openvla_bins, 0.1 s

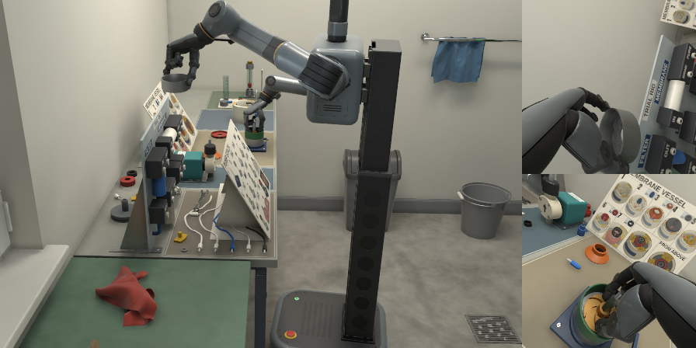R -31 -193 2540, 4 96 27, -99 8 -13, 18, tips 17 21 124, 25 67 124, 6 44 75, -13 40 67. L -243 -279 1667, -29 95 8, 85 29 -43, 51, tips 17 -2 124, 28 -95 125, 6 -45 63, -14 -43 56. Base. Camera 949, 1 -91 -41

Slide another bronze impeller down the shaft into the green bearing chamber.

128 128 128 128 128 128 8 128 128 128 128 128 128 128 128 127 128 128 127 126 126 131 127 128 127 96 128 128 128 128 128 128 128 128 128 128 128 128 128 128 128
